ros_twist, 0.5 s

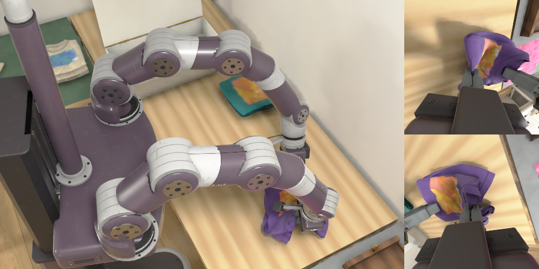R 517 -99 100, 1 36 -93, -5 -93 -36, 7. L 523 24 99, -2 -39 -92, -4 -92 39, 6. Base. Camera 138 -733 1313, 10 62 -78, 99 -16 0

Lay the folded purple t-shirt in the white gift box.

right_twist: {linear: {x: 0.001, y: 0.009, z: 0.049}, angular: {x: -0.07, y: 0.01, z: 0.00}}
right_gripper: {position: 0.007}
left_twist: {linear: {x: -0.001, y: -0.006, z: 0.050}, angular: {x: -0.11, y: 0.00, z: 0.00}}
left_gripper: {position: 0.004}
cmd_vel: {linear: {x: 0.000, y: 0.000}, angular: {z: 0.000}}
